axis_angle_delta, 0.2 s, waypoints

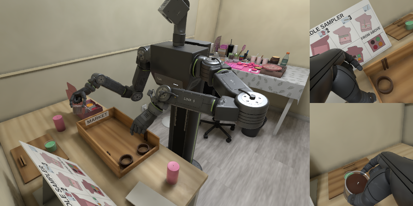R 510 -323 199, 55 57 -62, 73 -69 2, 30, tips 12 10 104, 12 68 105, 5 38 53, -8 35 48, -18 34 43. L 435 85 210, -2 -31 -95, -100 6 0, 34, tips 13 -7 104, 13 -71 105, 5 -36 62, -8 -34 55, -18 -33 50. Base. Camera 815 512 682, -65 -57 -51, -67 75 1

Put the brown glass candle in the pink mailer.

right position: -7.6 -1.4 1.0; rotation: -0.60 0.21 0.78 4.1; gripper: 1.5; thumb: 0.1 1.6 -0.2; index: 0.2 -1.6 -0.2; middle: 0.0 0.0 0.0; ring: 0.0 0.0 0.0; little: 0.0 0.0 0.0
left position: 0.0 0.0 0.0; rotation: 0.85 -0.47 0.24 0.1; gripper: 3.4; thumb: 0.0 0.0 0.0; index: 0.0 0.0 0.0; middle: 0.0 0.0 -0.1; ring: 0.0 0.0 0.0; little: 0.0 0.0 -0.1
base: 0.0 0.0 0.0
